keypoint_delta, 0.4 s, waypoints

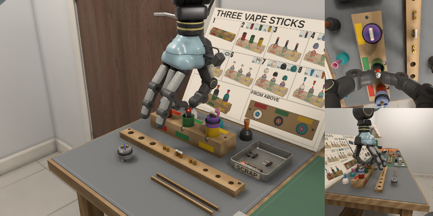R 49 361 794, -3 100 -1, -83 -3 -56, 6, tips 0 -17 159, 30 100 173, 0 12 161, -30 101 173. Camera 448, -1 42 91, 100 3 0

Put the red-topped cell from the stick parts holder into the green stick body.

R500516501494500495505500502t500504498i500500500m500493497r500500500
